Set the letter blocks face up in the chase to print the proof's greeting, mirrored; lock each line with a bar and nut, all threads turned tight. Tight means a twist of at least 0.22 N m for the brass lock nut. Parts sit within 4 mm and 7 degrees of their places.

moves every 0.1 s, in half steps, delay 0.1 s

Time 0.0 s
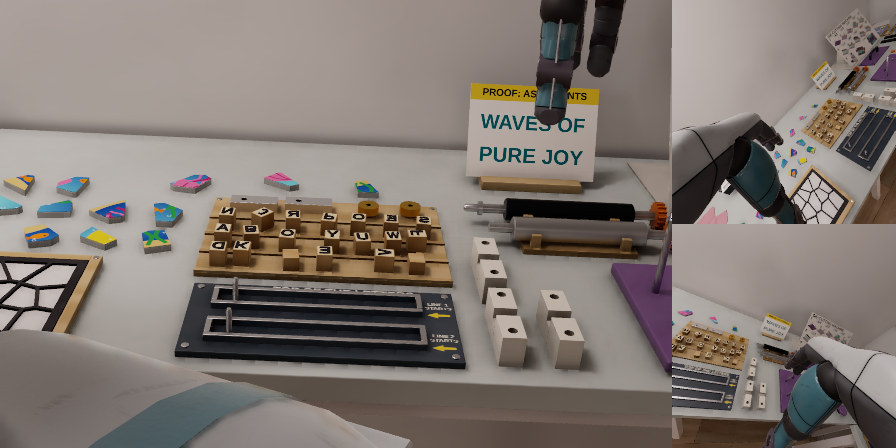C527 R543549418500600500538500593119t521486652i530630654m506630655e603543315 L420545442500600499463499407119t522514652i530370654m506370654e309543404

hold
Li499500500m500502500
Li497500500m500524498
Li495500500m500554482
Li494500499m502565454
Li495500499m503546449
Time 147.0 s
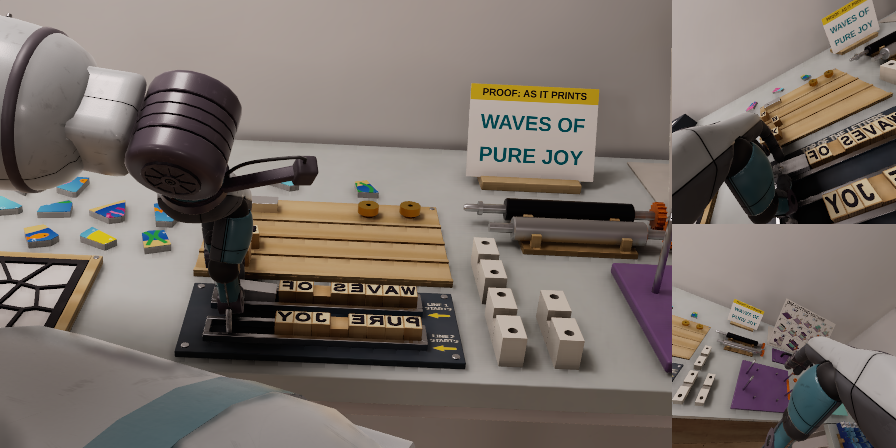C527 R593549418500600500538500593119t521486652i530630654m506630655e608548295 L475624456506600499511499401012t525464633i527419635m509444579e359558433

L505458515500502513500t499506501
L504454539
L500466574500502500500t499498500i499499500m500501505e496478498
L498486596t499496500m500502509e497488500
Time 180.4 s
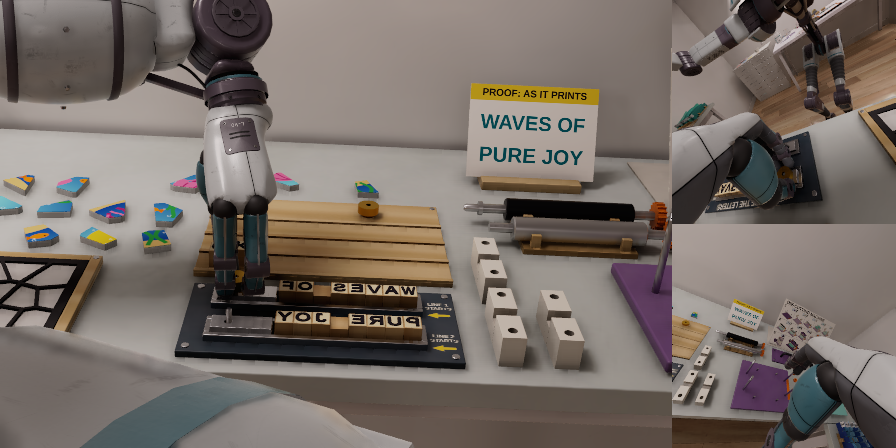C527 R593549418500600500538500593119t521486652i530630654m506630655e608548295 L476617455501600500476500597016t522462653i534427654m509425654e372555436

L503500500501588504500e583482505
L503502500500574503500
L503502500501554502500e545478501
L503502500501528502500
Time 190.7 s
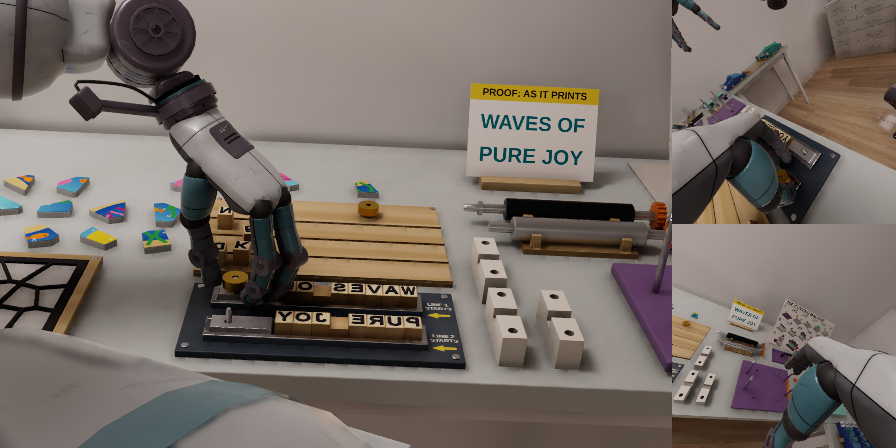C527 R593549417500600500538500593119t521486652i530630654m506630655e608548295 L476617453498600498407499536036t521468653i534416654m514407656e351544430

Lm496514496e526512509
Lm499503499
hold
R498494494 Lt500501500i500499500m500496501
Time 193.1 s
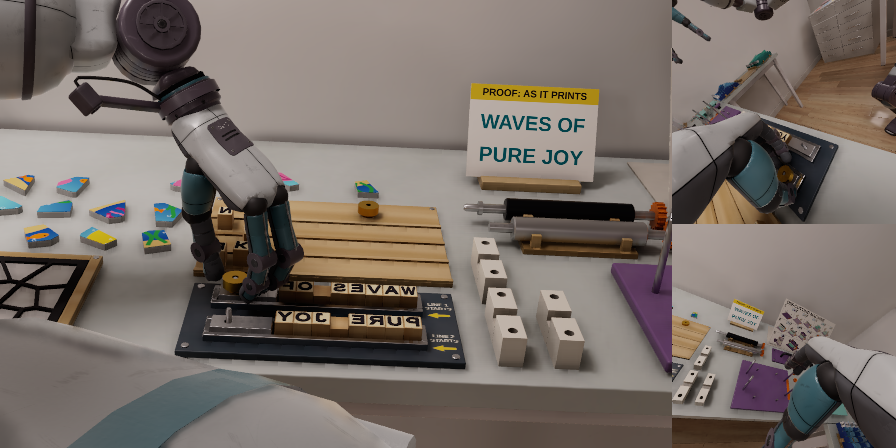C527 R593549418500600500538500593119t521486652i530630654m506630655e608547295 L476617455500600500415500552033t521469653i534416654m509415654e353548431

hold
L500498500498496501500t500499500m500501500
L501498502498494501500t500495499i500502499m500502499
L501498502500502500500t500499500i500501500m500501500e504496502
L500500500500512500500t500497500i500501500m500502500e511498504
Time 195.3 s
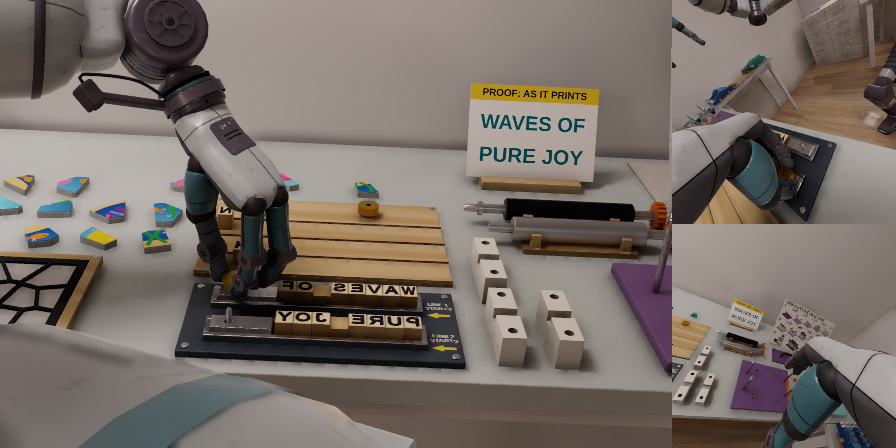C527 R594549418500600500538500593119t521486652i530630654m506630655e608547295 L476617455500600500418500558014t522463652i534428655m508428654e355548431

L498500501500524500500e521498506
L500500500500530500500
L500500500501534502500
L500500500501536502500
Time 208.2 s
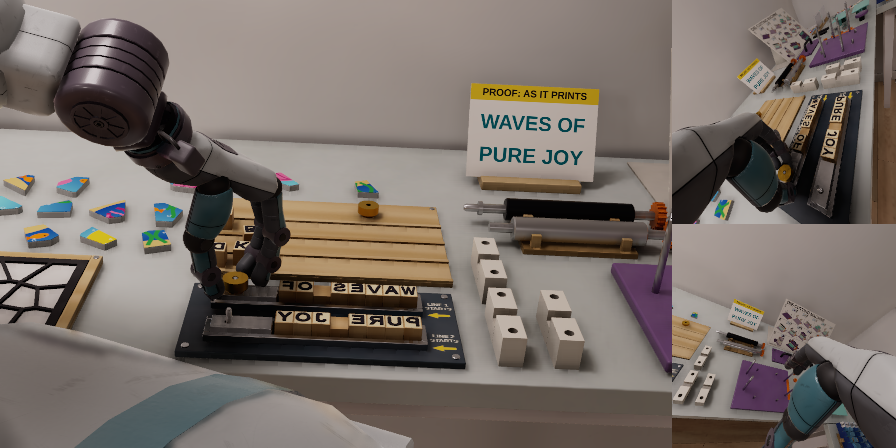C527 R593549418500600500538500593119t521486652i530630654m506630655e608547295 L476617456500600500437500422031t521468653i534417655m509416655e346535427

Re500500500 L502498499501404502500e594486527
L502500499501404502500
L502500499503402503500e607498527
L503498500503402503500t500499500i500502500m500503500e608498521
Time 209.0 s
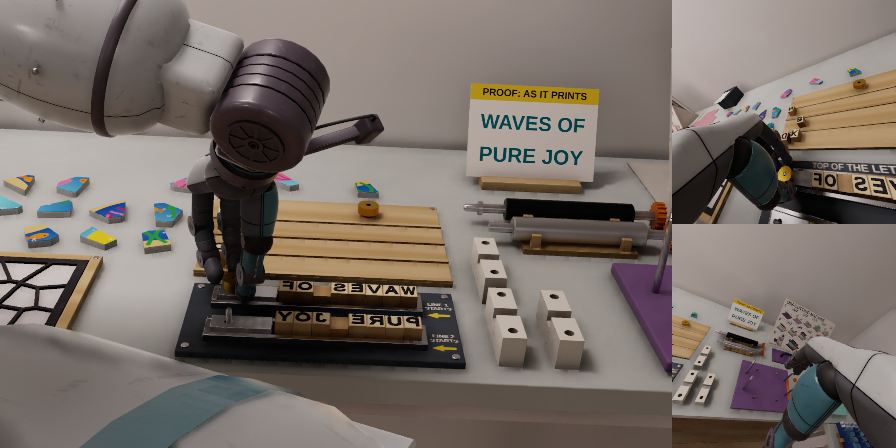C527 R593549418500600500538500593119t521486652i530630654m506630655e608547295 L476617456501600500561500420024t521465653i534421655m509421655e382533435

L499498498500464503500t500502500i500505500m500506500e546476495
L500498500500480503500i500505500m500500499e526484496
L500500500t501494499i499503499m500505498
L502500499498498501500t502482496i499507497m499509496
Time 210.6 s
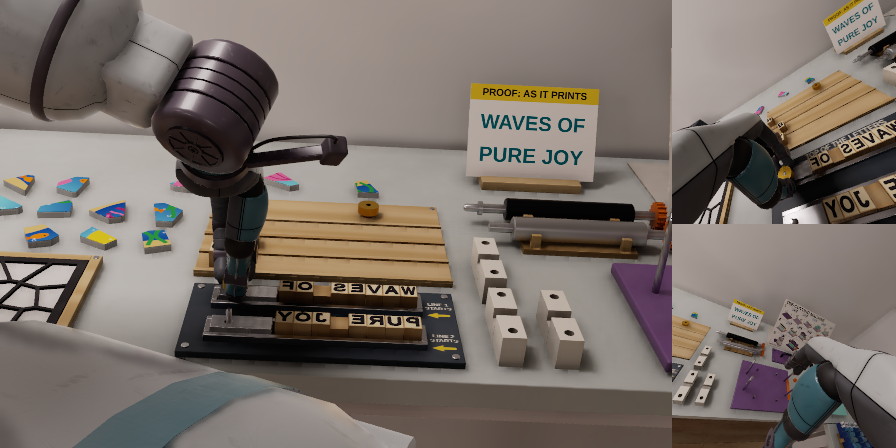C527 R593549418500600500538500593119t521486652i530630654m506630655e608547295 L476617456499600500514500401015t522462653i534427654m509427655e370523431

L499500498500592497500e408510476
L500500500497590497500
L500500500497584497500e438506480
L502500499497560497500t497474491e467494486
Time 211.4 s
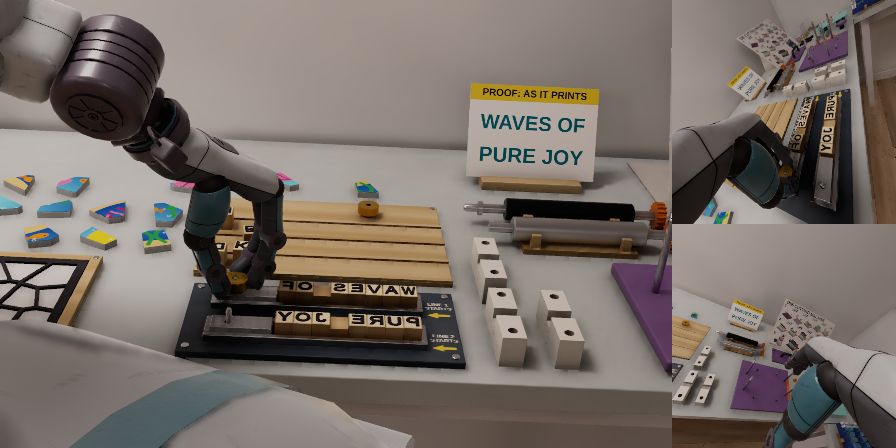C527 R594549418500600500538500593119t521486652i530630654m506630655e608547295 L476617456500600501422500437015t528462653i533425655m509428654e348522424

Lt492473490m499512495
hold
hold
hold
L498502501500506500500t492473490i498514495e493512501
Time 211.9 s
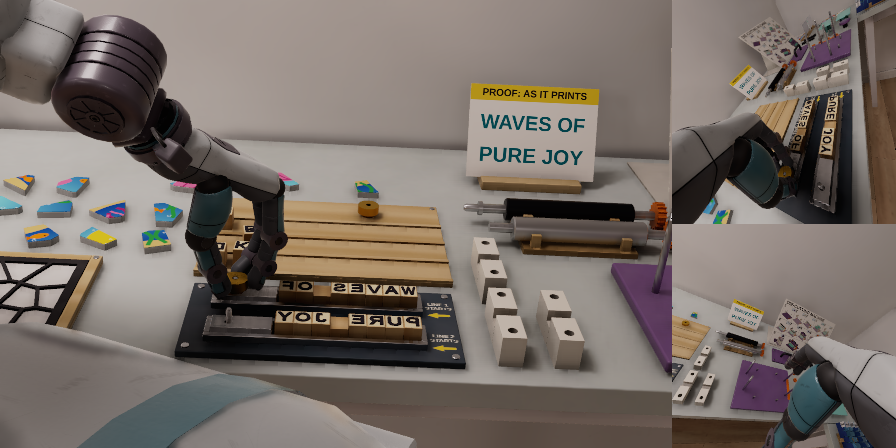C527 R594549418500600500538500593119t521486652i530630654m506630655e608547295 L476617456499600501425500434015t526463653i534426655m509428654e349523425

L498502501499512498500e484522500
L497502503499518498500e482528500
L497502503500522500500
L497502503500524500500t491473490m499513494
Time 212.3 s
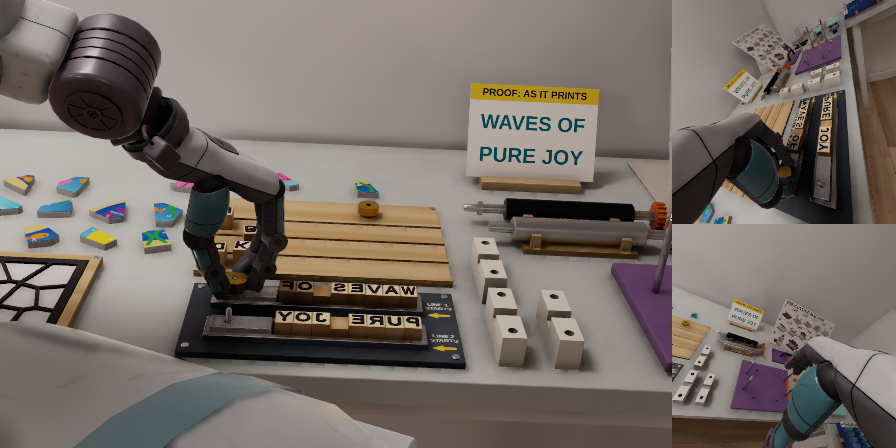C527 R593549418500600500538500593119t521486652i530630654m506630655e608547295 L476617456500600500419500441014t526462653i535427654m509427655e346526425

L498502501500526500500
L498502501498526501500t498478493i497512496m500511495
L498502501498524501500t501477492i496513495m500511495
L500502500500524500500t501475491i496514494m500512494
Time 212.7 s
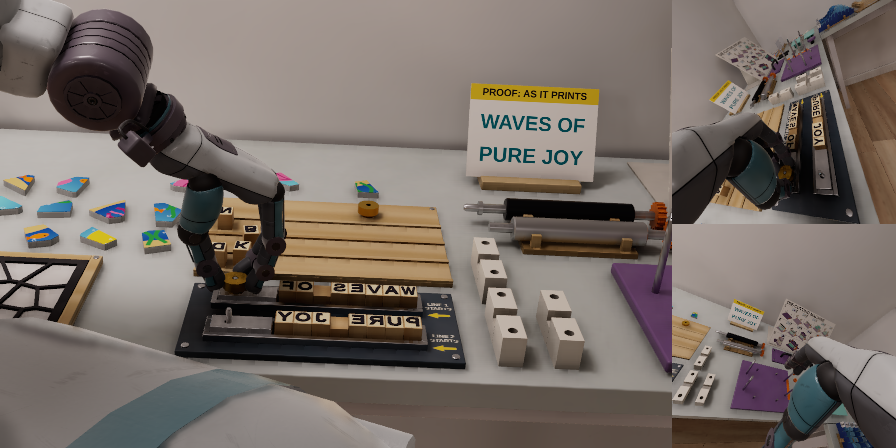C527 R593549418500600500538500593119t521486652i530630654m506630655e608547295 L476617456500600500410500456013t517461652i535426655m509428654e345527424

L500502500500526500500
L500502500500526500500t500475491i497516494m499511495
L502502499497526500500
L500502497497526500500e500512503
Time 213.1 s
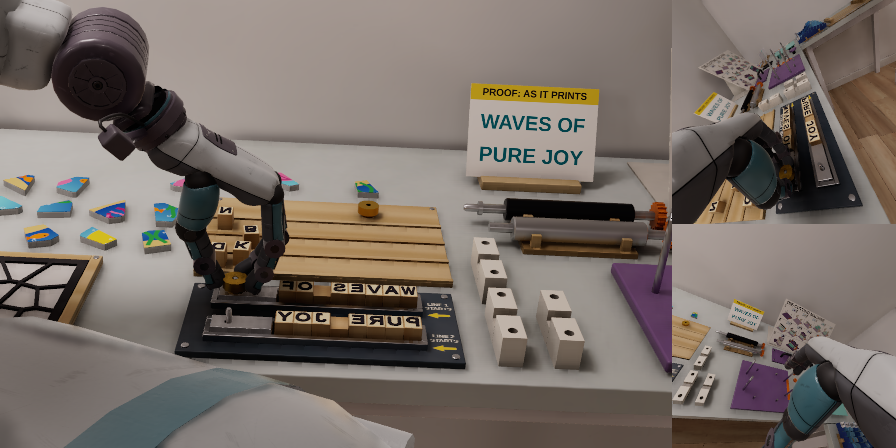C527 R593549418500600500538500593119t521486652i530630654m506630655e608547295 L476617456500600501404500471011t515459651i535425654m508431653e344529425

L499500496498526501500t508479493i496517494m500507496
L500500494500526500500
L499500493500526500500t509477493i496520493m500508496
L499500493498526501500
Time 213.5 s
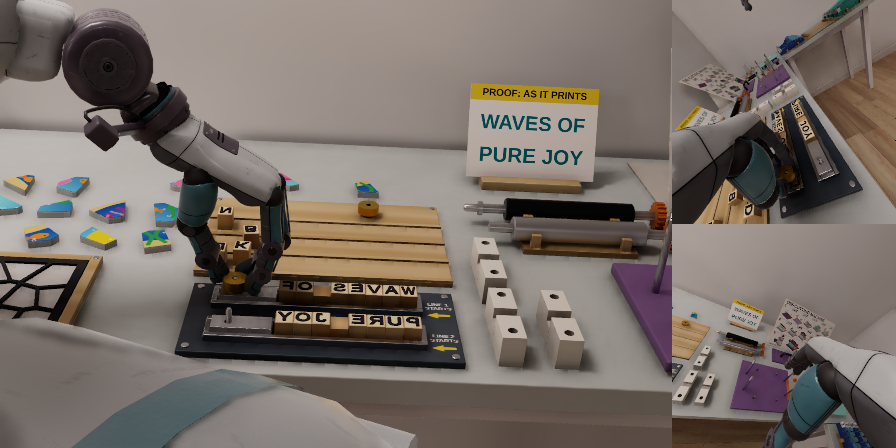C527 R594549418500600500538500593119t521486652i530630654m506630655e608547295 L476617457500600500401500487009t513458651i534425655m508433652e344532425

L499502493500526503500
L501502492500526503500t508476492i496522492m500507497
L499502490498526501500
L498502491498526501500
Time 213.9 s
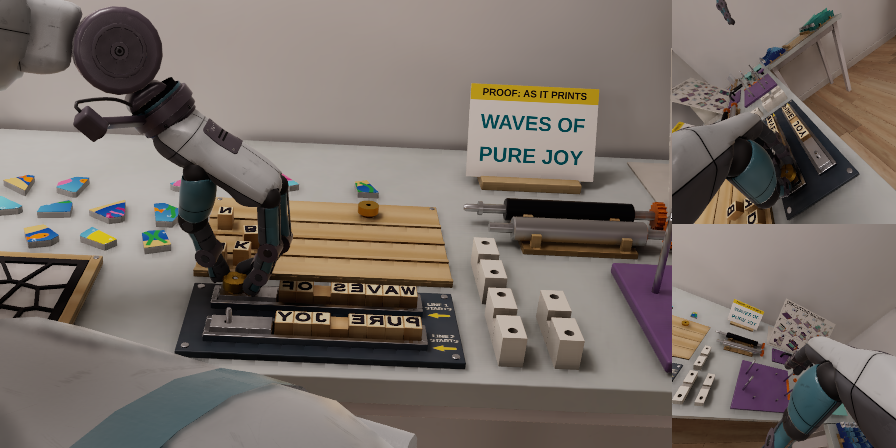C527 R594549418500600500538500593119t521486652i530630654m506630655e608547295 L476617457500600501400500506009t517459652i534424655m508435652e345537427

L499502490498526501500e511514507
L499502490500520503500t506475491i497524491m500504498
L498502489500514503500
R500498497 L499498498500500500500t506474491i496523492m500502499
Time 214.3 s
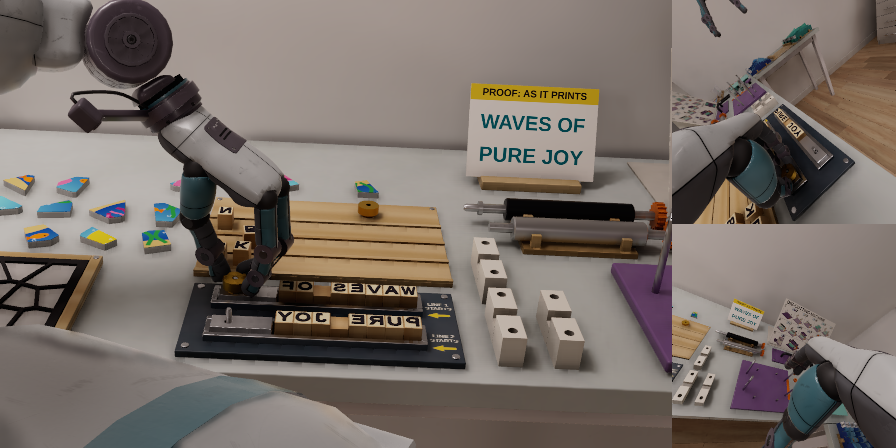C527 R594549418500600500538500593119t521486652i530630654m506630655e608548295 L476617457501600500402501519010t519459652i534423656m509436652e347541428

hold
Li495525491
hold
hold
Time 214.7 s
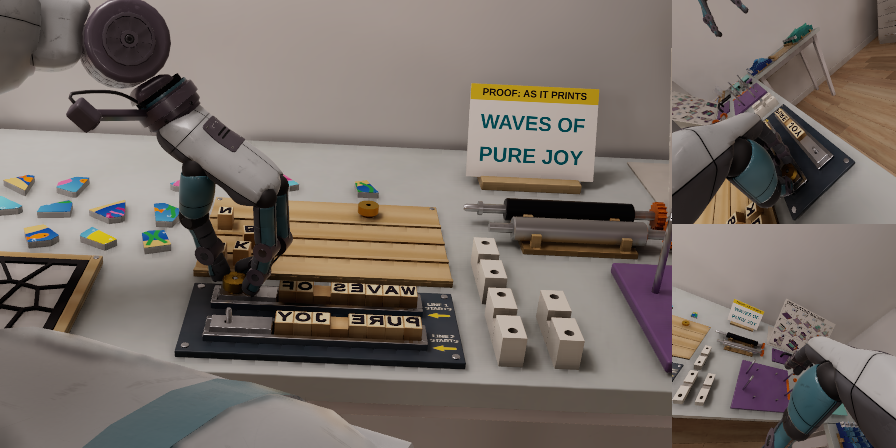C527 R593549418500600500538500593119t521486652i530630654m506630655e608548295 L476617457501600500402501519009t520459652i534422656m508437651e347541428

L502502490500504503500i496526490m500499501
L501504486500510503500
L501504483500518503500
L500498500500500500500
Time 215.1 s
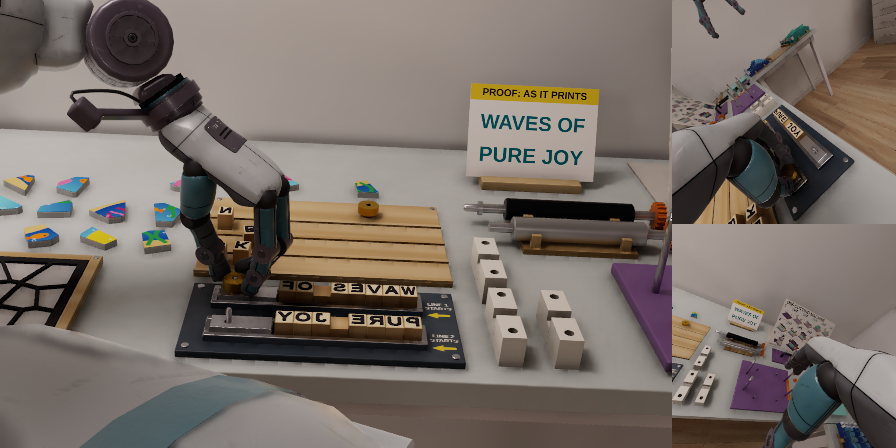C527 R593549418500600500538500593119t521486652i530630654m506630655e608548295 L476617457501600501402500522008t519459652i535423656m508438651e347541428

L500498500t505473490i496520493m500505497
hold
hold
L500500497
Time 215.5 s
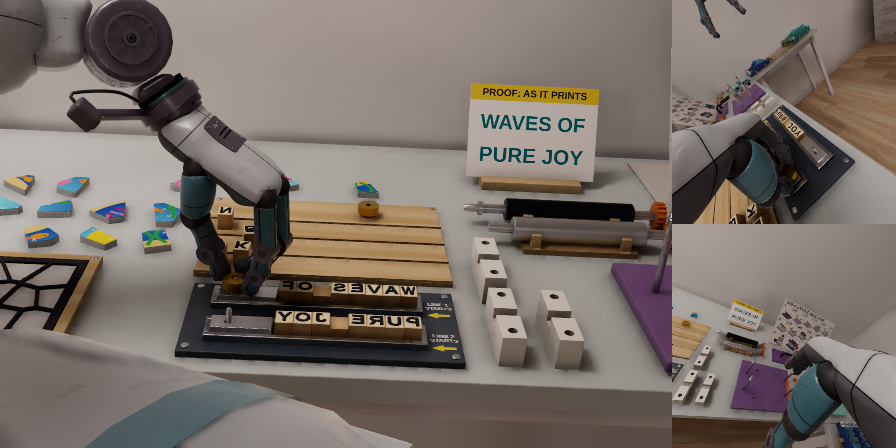C527 R594549418500600500538500593119t521486652i530630654m506630655e608548295 L476617457501600501402501521008t519459652i535423656m508439650e347542428

Lt505476492i497518494m500502499
L500494497t502489497i498508498m500501500
L500486497497500503500t499500500i499500500m500499500
L500480497t500501500i499500500
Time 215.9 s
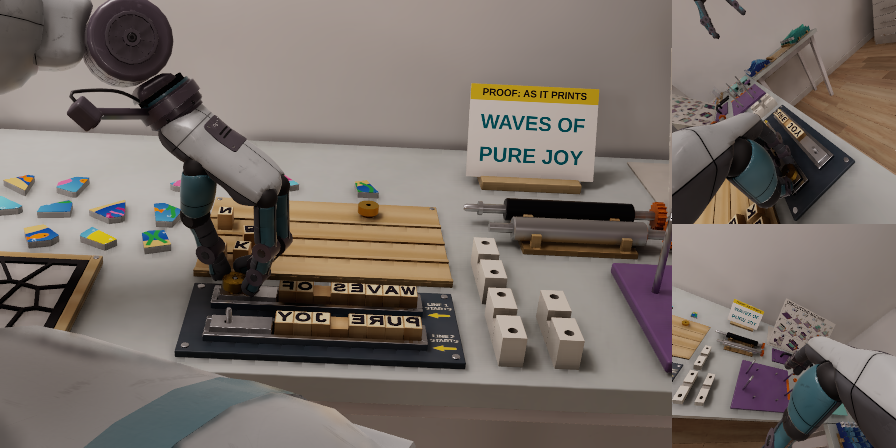C527 R594549418500600500538500593119t521486652i530630654m506630655e608548295 L476617457501600501402501521008t519460653i535422656m508440650e347542428

L502476499i500500499m500498501e506484500
L500484500t500502500i500499500m500498501
Lt501505500i500497499m501488502
Lt502508500i499495499m501483503
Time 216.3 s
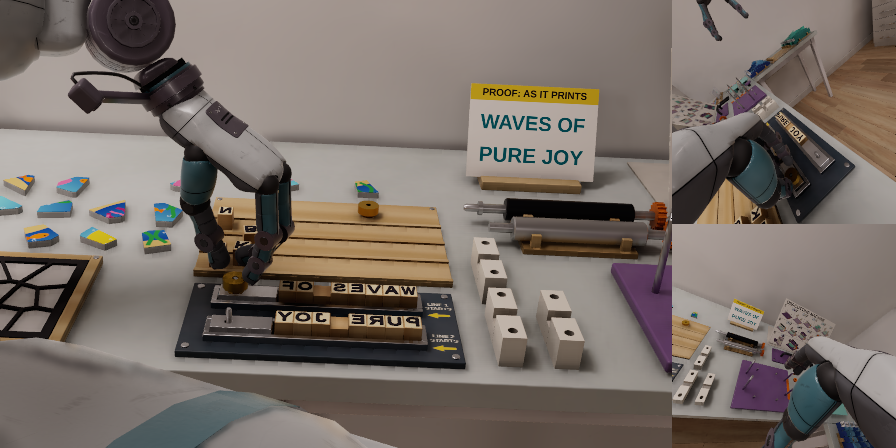C527 R594549418500600500538500593119t521486652i530630654m506630655e608548295 L476613457500600500402500521011t519461652i534421656m508437650e348540428

L500500500t502509501i499494499m500482503
Lt501505501m500488503
hold
Lt501499500
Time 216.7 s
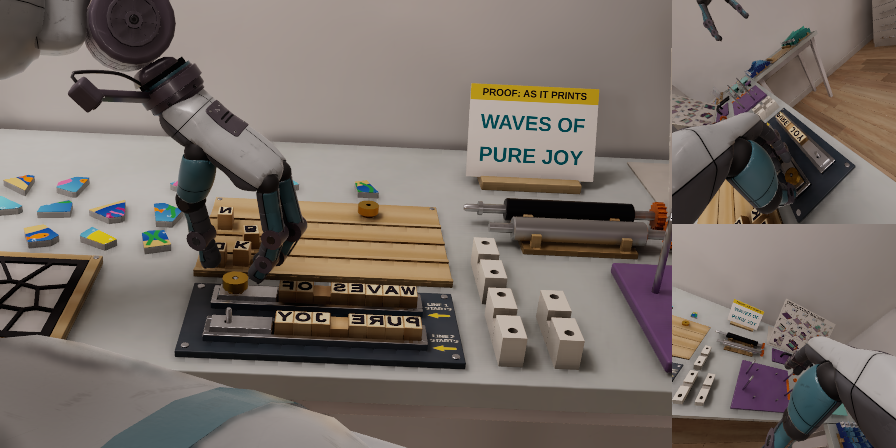C527 R594549418500600500538500593119t521486652i530630654m506630655e608548295 L476613457500600500402500521033t521470653i533415655m509417654e348539428

L500502497m500499500
L499504493
L498510491503500500500
L499516496
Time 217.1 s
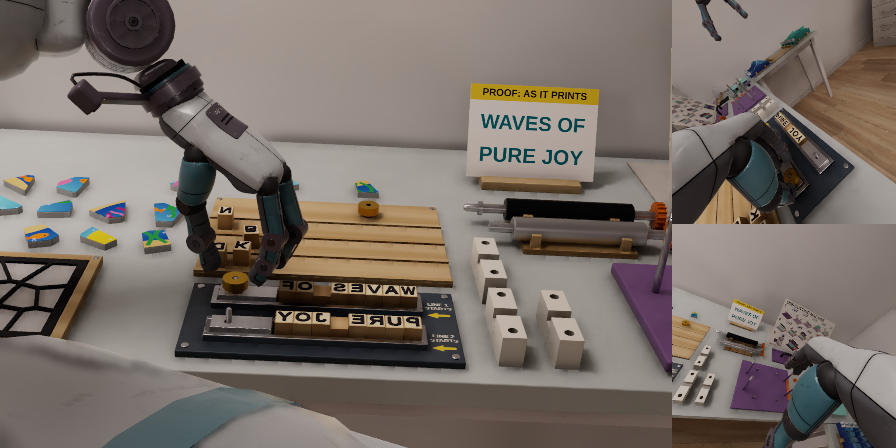C527 R594549418500600500538500593119t521486652i530630654m506630655e608548295 L476613456500600500402500521033t521469653i533415655m509416655e347539428

L499518498
L500516500
L500512500
L500508500
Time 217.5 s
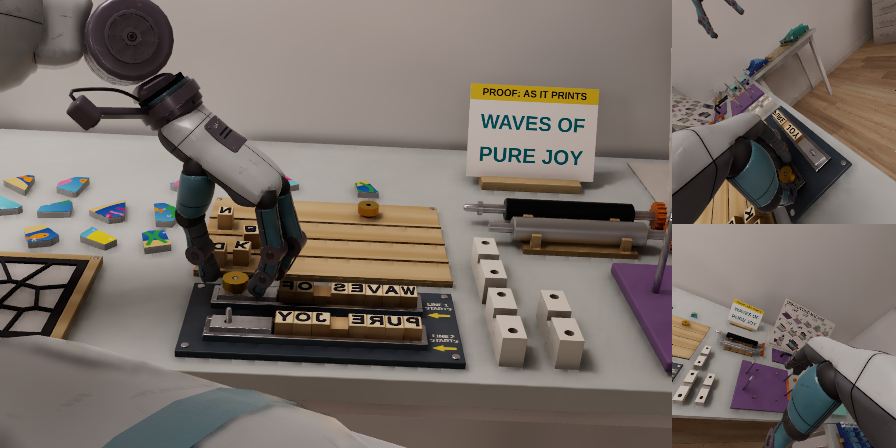C527 R594549418500600500538500593119t521486652i530630654m506630655e608548295 L476616456500600501402500521033t521469653i533415655m509416655e347541428

hold
hold
L500500500497496500500i500501500m500501500
L502502499497494500500t500499500
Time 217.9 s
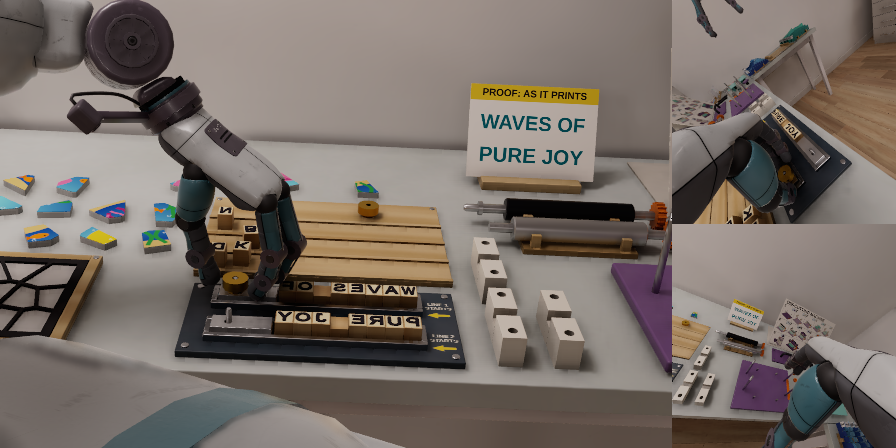C527 R594549418500600500538500593119t521486652i530630654m506630655e608548295 L476617456500600501402500521033t521469653i533415655m509416655e347541428

L502502499499506498500
L499500498500526500500e514514507
L500500500500546500500
L501500502500558500500t500499500i500502500m500502500e544524518
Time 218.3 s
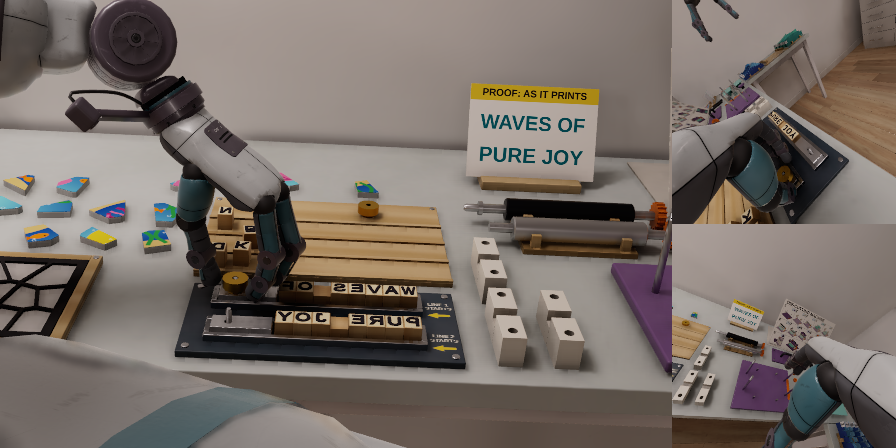C527 R593549418500600500538500593119t521486652i530630654m506630655e608548295 L476617455500600500405500530031t521468653i533416655m509417655e348543428

L503502500500556500500t500496500i500506500m500505500
L501498502500542500500t500496500m500505500
L500500497498518501500t500496500i500506500m500505500
L500500500498498501500t500501500i500506500m500505500
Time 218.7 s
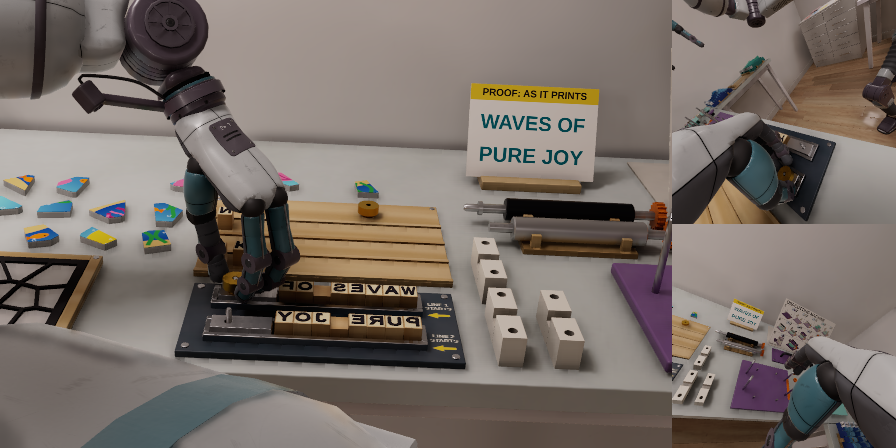C527 R594549418500600500538500593119t521486652i530630654m506630655e608547295 L476617456501600500420501560023t522465653i533421655m509421655e355547431

L502500499501492502500i500506500m500505500
L500500500i500506500m500502500
Lt500493499i500503499m500503499
Lt501482496i499507497m499507497
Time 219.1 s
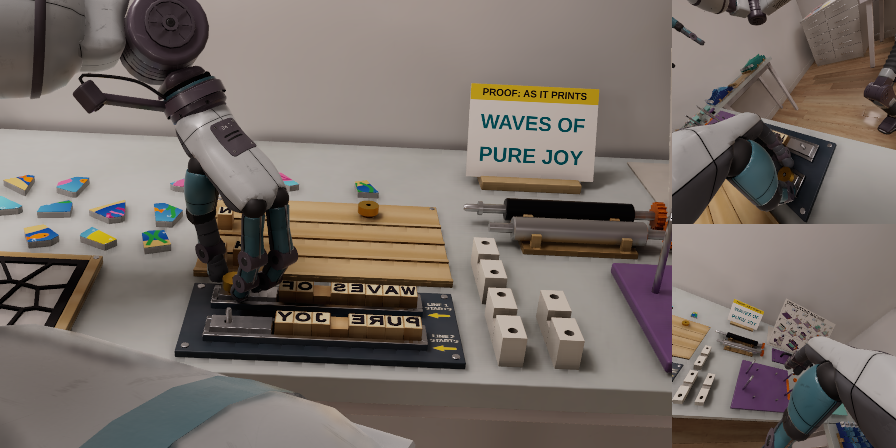C527 R594549418500600500538500593119t521486652i530630654m506630655e608547295 L476617455500600500418500557020t521467653i534427655m509425655e356547431

Lt502474492i498511495m499511494
Lt502480494i498510496m499509495
Lt501479494i498512496m500511496
Lt502476492i497514495m500512495
Lt502473491i497515495m500513495
Lt502472490i497515494m499513494
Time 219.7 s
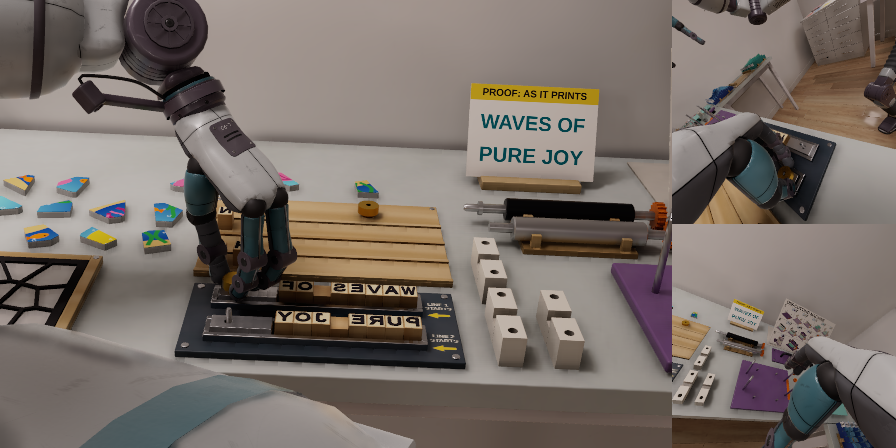C527 R594549418500600500538500593119t521486652i530630654m506630655e608547295 L476617455500600500418500557015t522463653i534428655m509427654e355547431

hold
L499498498500508500500
L499498498500516500500e515502505
L499498498498526501500
L500498497498532501500
L500498497500534500500e535504510
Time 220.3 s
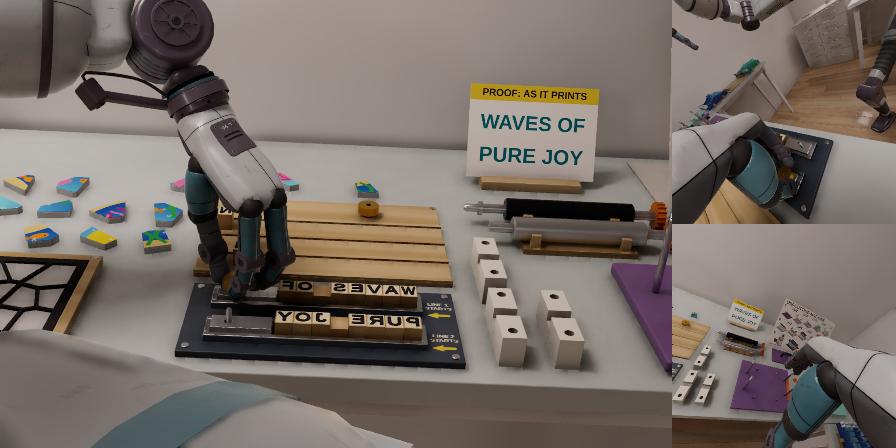C527 R594549418500600500538500593119t521486652i530630654m506630655e608548295 L476617455500600500424500565015t523462653i534427655m508427654e358548432

L499498498500534500500
L499498498500528500500t497472490m500511495
L499498498500520500500
L499498498500514500500
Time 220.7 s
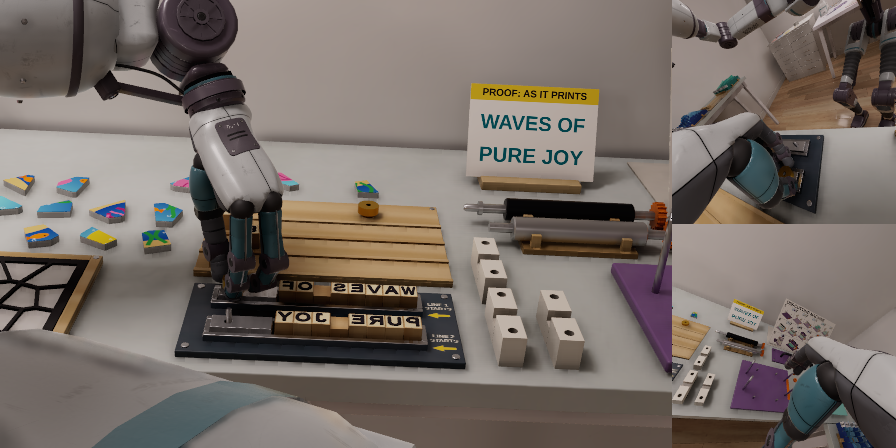C527 R594549418500600500538500593119t521486652i530630654m506630655e608548295 L476617455500600499439501579015t526462653i535427655m508428654e364549434

L500498500500512500500t495472490
L502498499501512502500
L502498499501514502500e520494504
L502498499500522500500
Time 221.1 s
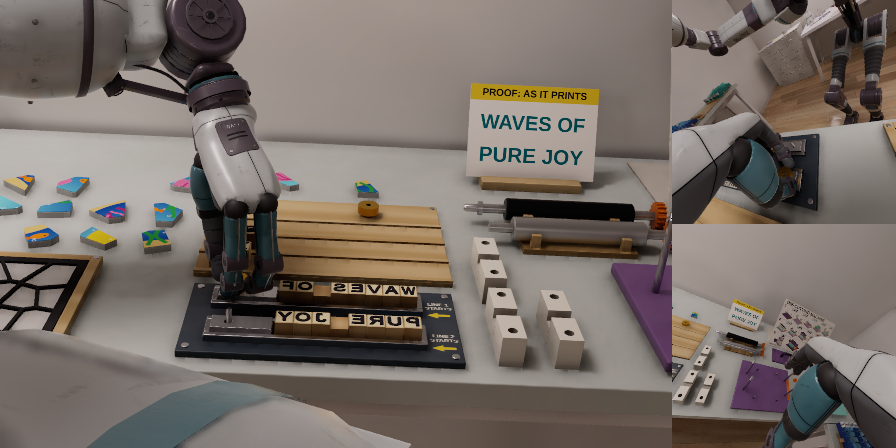C527 R593549418500600500538500593119t521486652i530630654m506630655e608548295 L476617455501600500447501585014t526462653i534429654m508427654e366550434

L503498500500530500500t494472490i497513495m500512494
L503498500500534500500e541498507
L503498500501534502500
L502498499501536502500
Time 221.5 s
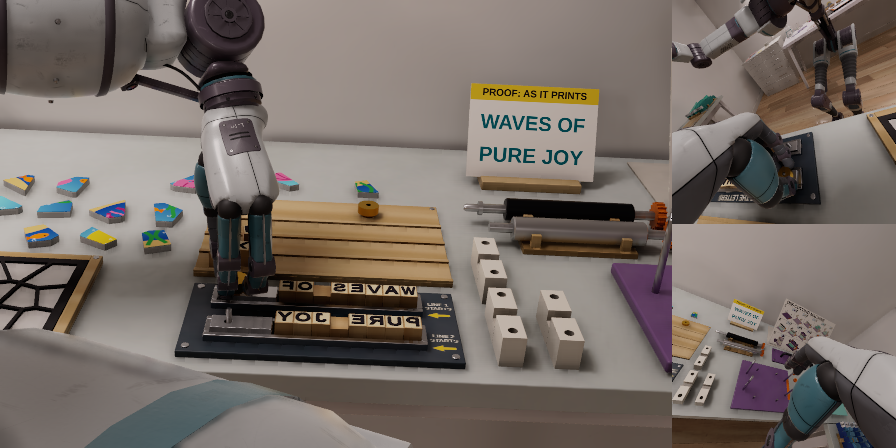C527 R593549418500600500538500593119t521486652i530630654m506630655e608548295 L476617455501600499463501593013t526462653i534429654m508428654e371550435

L500500497501536502500
L500500497500536500500e535496504
L499498498498534501500t496472490m500509496
L499498498500528503500
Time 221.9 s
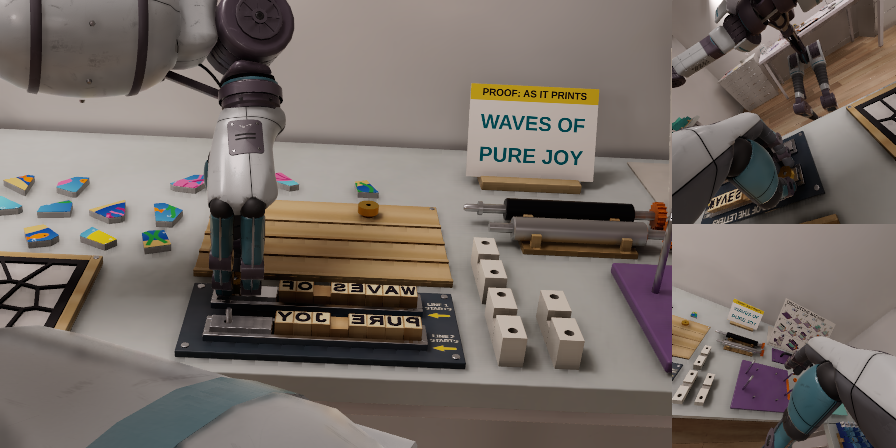C527 R594549418500600500538500593119t521486652i530630654m506630655e608548295 L476617455500600500483500599013t523462653i535427654m508429653e378550436

L500500500500492500500
hold
hold
hold
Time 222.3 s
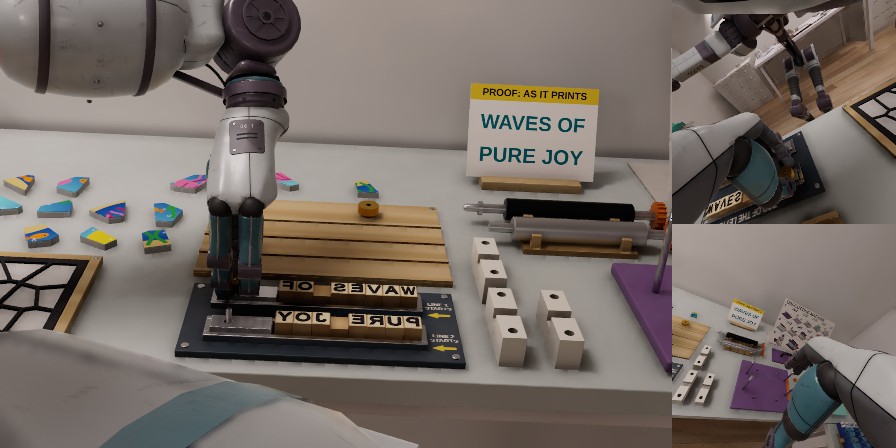C527 R594549418500600500538500593119t521486652i530630654m506630655e608548295 L476617456501600499487501599014t522462653i535427655m508428654e379550436

hold
L499500498503504500500t495473490i496516494
L499500496503510500500
L499500496501516502500
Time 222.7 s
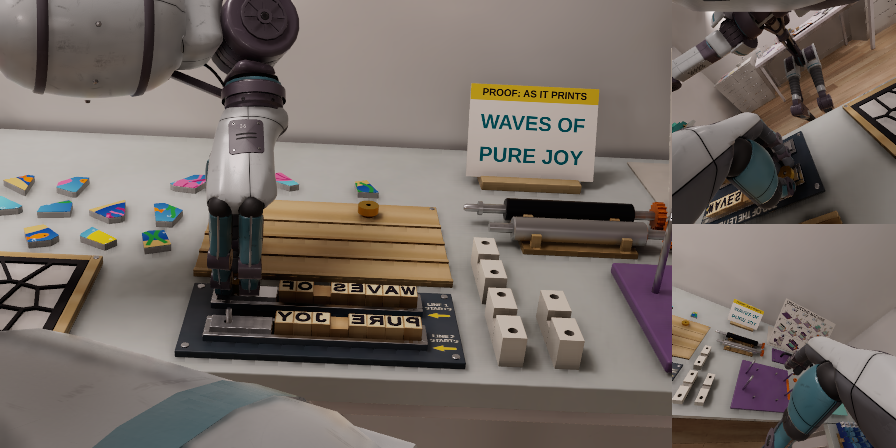C527 R594549418500600500538500593119t521486652i530630654m506630655e608548295 L476617456501600500487500599014t522462653i534427655m508429654e379550436

L500500497500522500500e520492502
L500500500500498500500
hold
hold
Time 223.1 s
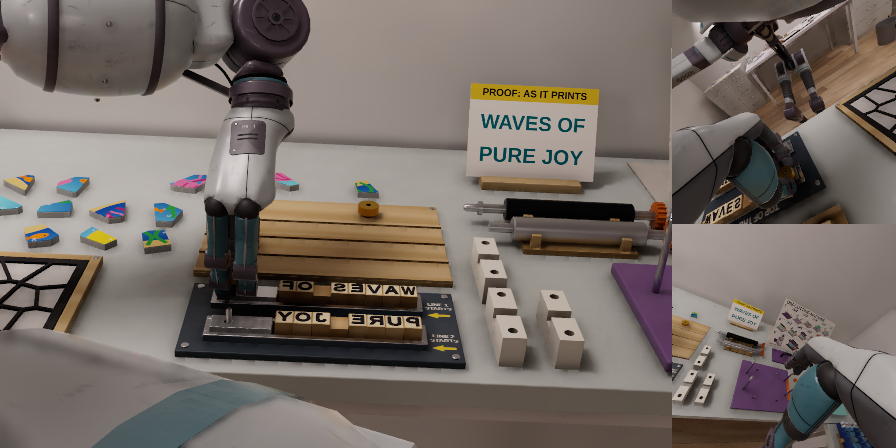C527 R594549418500600500538500593119t521486652i530630654m506630655e608548295 L476617455501600500497500600014t523462653i534426655m508429653e380549437

hold
hold
L499500498500508500500
L499500498500512500500
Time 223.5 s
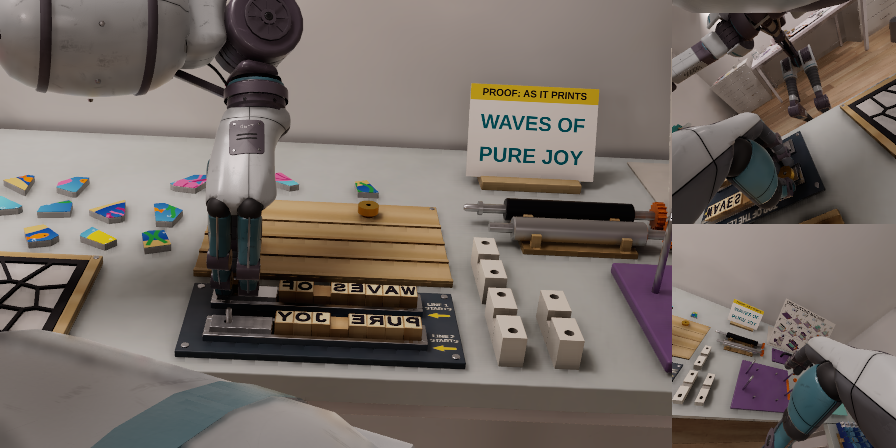C527 R594549418500600500538500593119t521486652i530630654m506630655e608548295 L476617455500600500490500600014t522462653i534427655m508429654e380550437

L499500498500518500500
L500500500500498500500
hold
hold
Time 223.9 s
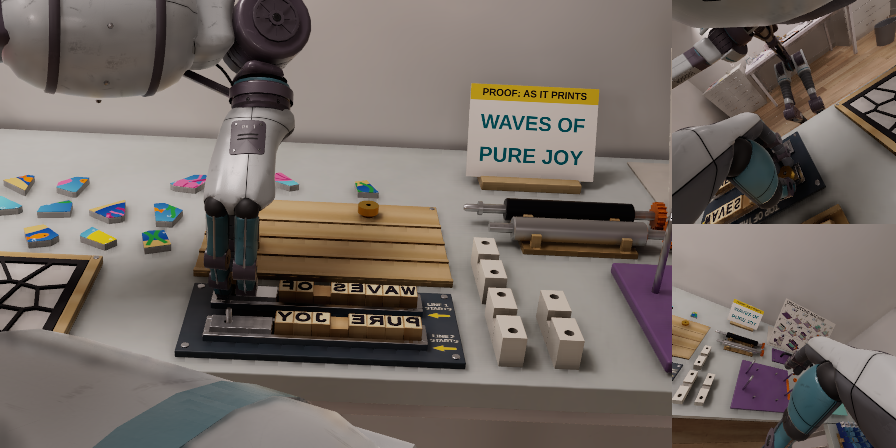C527 R594549418500600500538500593119t521486652i530630654m506630655e608548295 L476617455501600500497500600014t523462653i534426655m508429653e381550437

hold
hold
Lt496480493i498512496m500506497
Lt498494498i499503499m500502499
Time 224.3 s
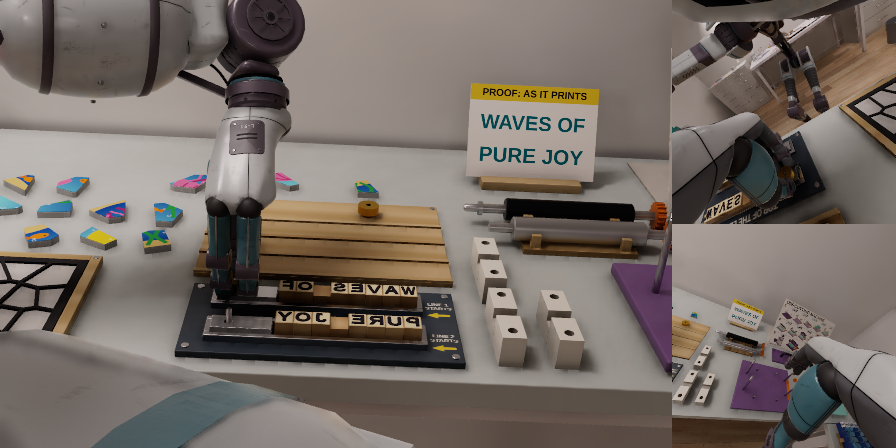C527 R594549418500600500538500593119t521486652i530630654m506630655e608548295 L476617455500600500492500600014t522462653i534427655m508429654e380550437

Lt500501500i500499500m500499500
hold
Lt499500500i500499500m500499500
Lt499500500m500499500
Lt499503500i500497500m500496500
Lt499506499i499491499m500489500
Lt499507499i499490499m501487500
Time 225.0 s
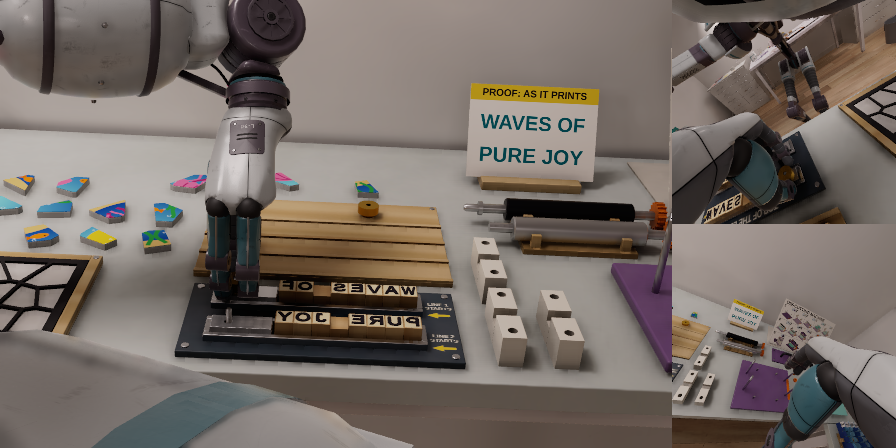C527 R594549418500600500538500593119t521486652i530630654m506630655e608548295 L476617455500600500493500600020t522465653i534423655m508426654e380550437

Lt500503500i500494500m501491500
L500496500t500499501m501498501
L501486502
L507474508500498500500i500501500
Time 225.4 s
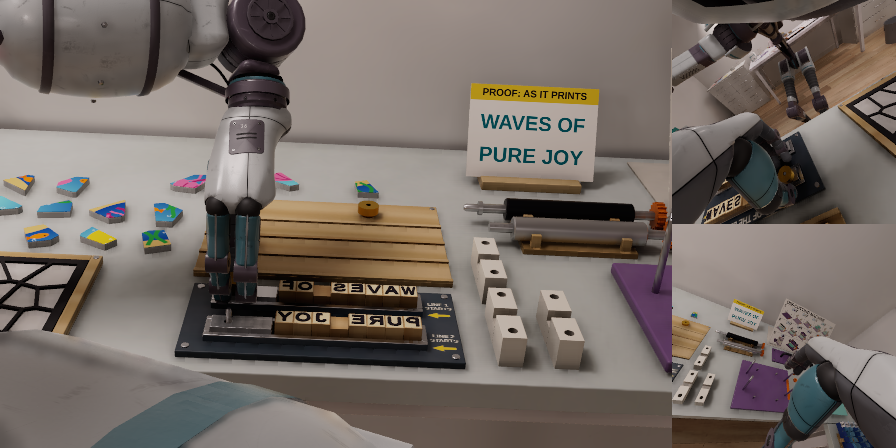C527 R594549418500600500538500593119t521486652i530630654m506630655e608548295 L476617455500600500493500600035t521470653i534415655m509414654e380550437

L518464524501488502500e518476500
L528464542501472502500e521478500
L537474555500446500500e511488501
L541488560499424498500e492496499
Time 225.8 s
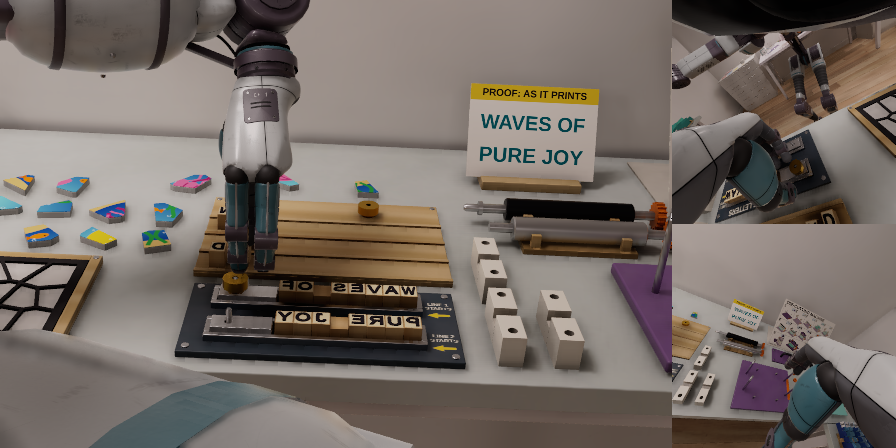C527 R594549418500600500538500593119t521486652i530630654m506630655e608548295 L480610461500600500480499598033t522469653i534415655m509415655e383547437

L541494563500412497500e475498498
L539498561502410499500e468496496
L539500561502408499500e468490496
L541500560500408497500e470482496
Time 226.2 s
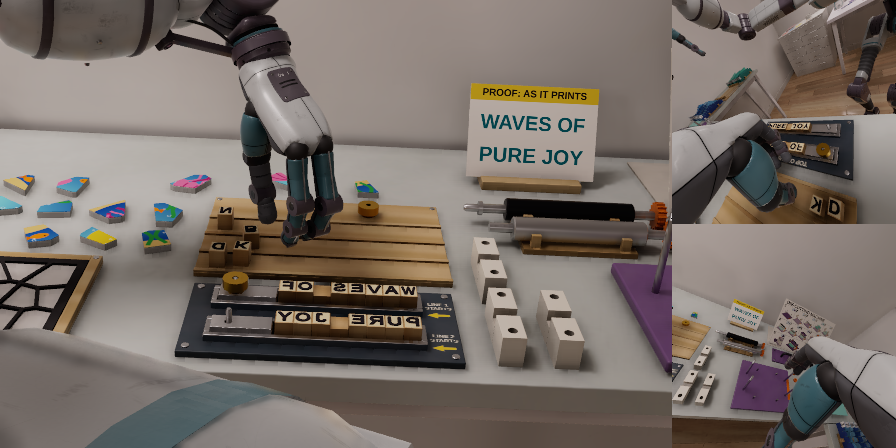C527 R593549418500600500538500593119t521486652i530630654m506630655e608548295 L487609473499600500433499574033t522469653i534415655m509415655e381546436

L539500561502408496500e468474493
L539500561503408497500e482464494
L540498558503410497500e493450492
L541498557503412497500e510438494
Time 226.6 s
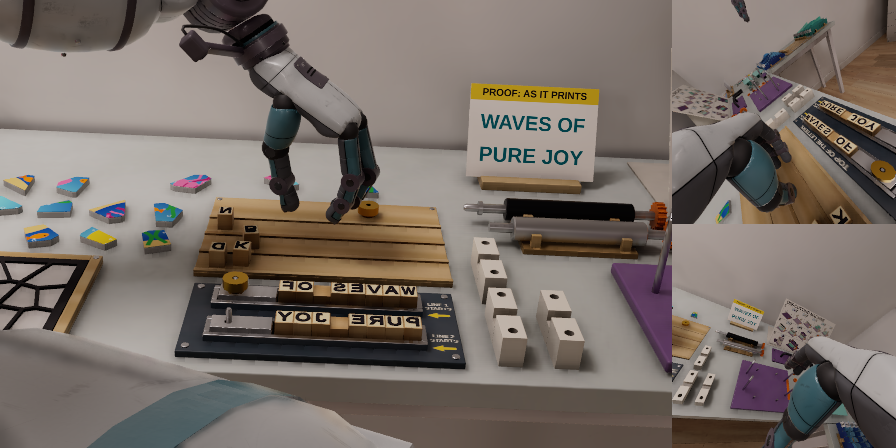C527 R593549418500600500538500593119t521486652i530630654m506630655e608548295 L496609487498600499401498511033t522469653i534415655m509415655e377541436

L539500551503418497500e528428489
L536502548503424497500e548422488
L535504549503426497500e565412481
L537506552503426497500
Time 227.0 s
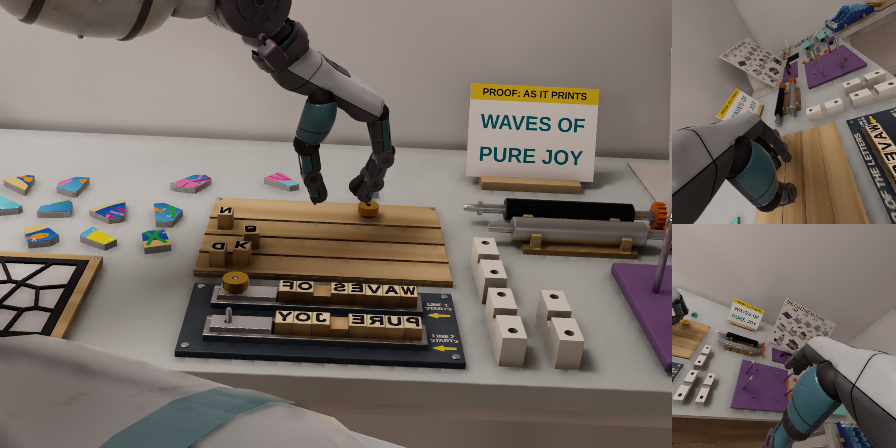C527 R594549418500600500538500593119t521486652i530630654m506630655e608548295 L504609498499600499410499456033t522469653i534415655m509415655e383528434

L535514549503436500500
L531522545503456500500e576488493
L524524537503476500500e544524505
L514524525e519536510
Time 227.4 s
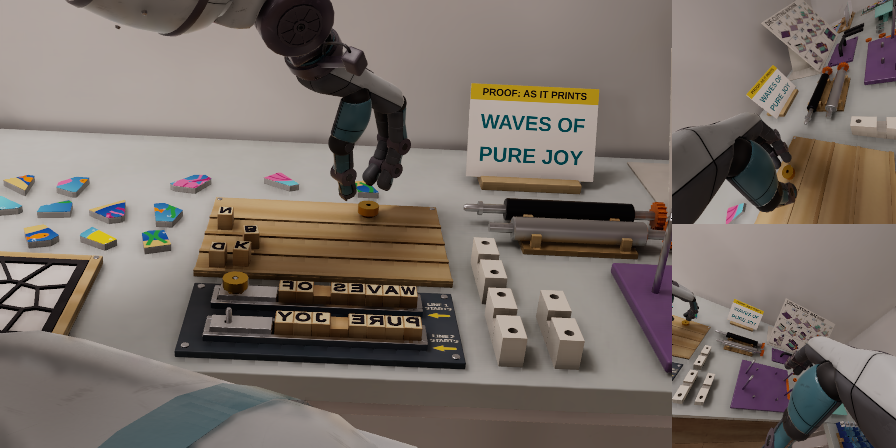C527 R594549418500600500538500593119t521486652i530630654m506630655e608548295 L510612507500600499433499425033t522469653i534415655m509415655e400517431

L507514515e509526508
L504506505e500518506
Le495512504
hold
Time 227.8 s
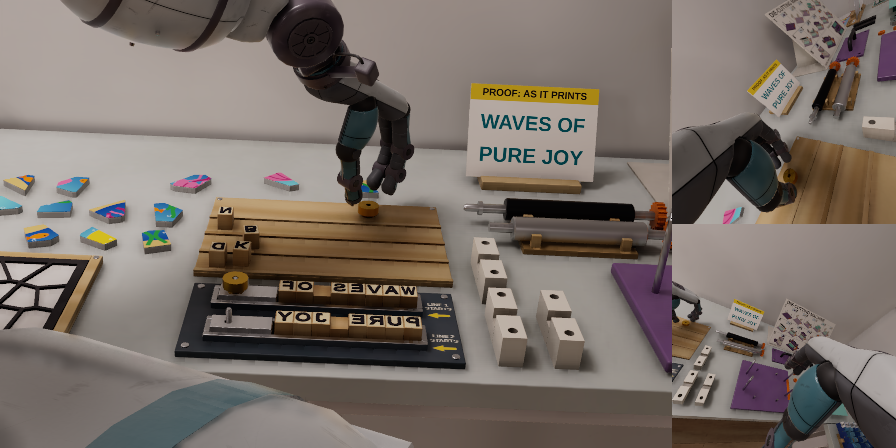C527 R593549418500600500538500593119t521486652i530630654m506630655e608548295 L512614510500600500435500424033t522469653i534415655m509415655e402523433

L500504500
hold
hold
hold
